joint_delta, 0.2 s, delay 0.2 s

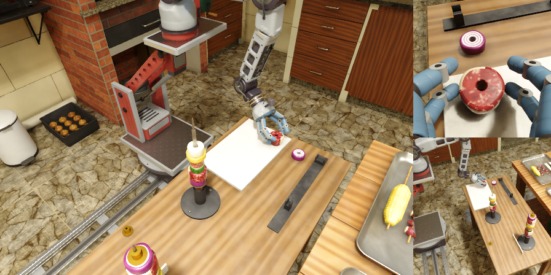R joints -1 80 118 13 -72 95, 736 -47 56, 79 -21 -58, -25 -97 0, 58, tips 19 -36 147, 18 38 147, -18 37 147, -18 -37 147. Torso joints 555. Base. Camera 1068 -861 826, -49 55 -68, 77 63 -4

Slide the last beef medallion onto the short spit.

R501512484499504499490t500504500i500493500m500494500r500506500 B500500500
